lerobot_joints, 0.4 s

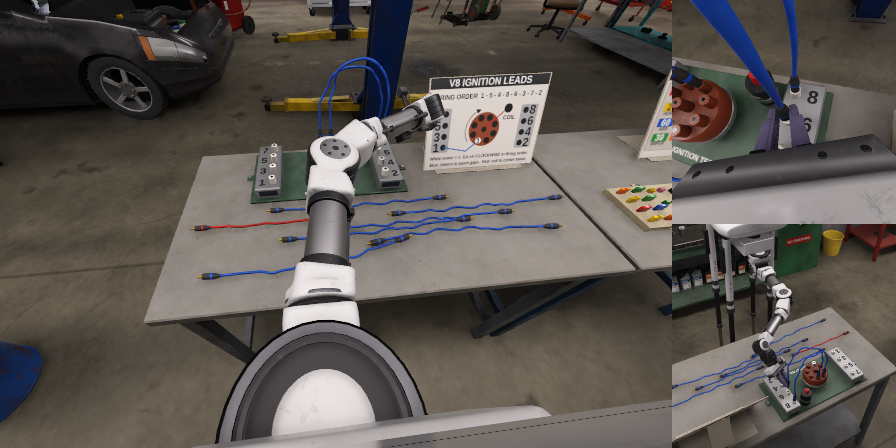R joints 0 93 99 55 -52 -78 -88, 981 -246 134, 65 29 -70, 43 -90 3, 15. Torso joints 686. Base. Head -6 52. Camera 245 -8 611, 61 -6 -79, -11 -99 0
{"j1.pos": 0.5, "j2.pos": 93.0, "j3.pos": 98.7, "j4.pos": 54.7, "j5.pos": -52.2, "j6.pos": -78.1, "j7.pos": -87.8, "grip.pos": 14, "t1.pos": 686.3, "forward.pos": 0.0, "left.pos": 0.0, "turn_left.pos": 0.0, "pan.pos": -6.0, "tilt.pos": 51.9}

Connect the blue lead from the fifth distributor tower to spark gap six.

{"j1.pos": 0.9, "j2.pos": 92.1, "j3.pos": 99.0, "j4.pos": 52.8, "j5.pos": -51.4, "j6.pos": -76.6, "j7.pos": -87.0, "grip.pos": 0, "t1.pos": 686.4, "forward.pos": -0.1, "left.pos": -0.1, "turn_left.pos": 0.0, "pan.pos": -6.0, "tilt.pos": 51.9}
